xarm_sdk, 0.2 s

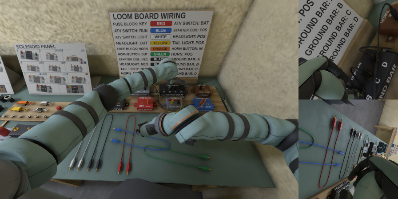R 347 90 146, 71 26 -65, -54 80 -27, 12, tips 14 22 90, 14 57 91, 6 36 63. L 664 37 71, 1 5 -100, -99 12 0, 2, tips 13 -28 104, 13 -48 106, 5 -38 54. Base. Head 14 43. Camera 120 20 545, 64 18 -74, 24 -97 -2
right.set_servo_cartesian([346.5, 90.2, 146.2, -157.8, 45.0, -129.8])
right.set_gripper_position(126)
right.move_thumb(14.2, 22.0, 90.3)
right.move_index(14.3, 57.0, 91.3)
right.move_middle(5.5, 36.3, 62.9)
left.set_servo_cartesian([664.1, 36.8, 71.0, -179.8, 2.7, -97.0])
left.set_gripper_position(22)
left.move_thumb(12.9, -28.1, 104.3)
left.move_index(13.3, -48.1, 105.6)
left.move_middle(5.2, -37.5, 53.7)
base.move(0.0, 0.0, 0.0)
head.move(13.9, 43.0)

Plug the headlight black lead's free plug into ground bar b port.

right.set_servo_cartesian([346.5, 90.0, 146.2, -157.8, 45.0, -129.8])
right.set_gripper_position(128)
right.move_thumb(14.2, 21.9, 90.3)
right.move_index(14.4, 57.2, 91.3)
right.move_middle(5.5, 36.7, 62.7)
left.set_servo_cartesian([663.3, 36.2, 66.9, -179.6, 2.9, -94.0])
left.set_gripper_position(0)
left.move_thumb(13.8, -36.2, 102.2)
left.move_index(14.6, -39.5, 102.8)
left.move_middle(5.2, -38.0, 53.2)
base.move(0.2, -0.1, 0.0)
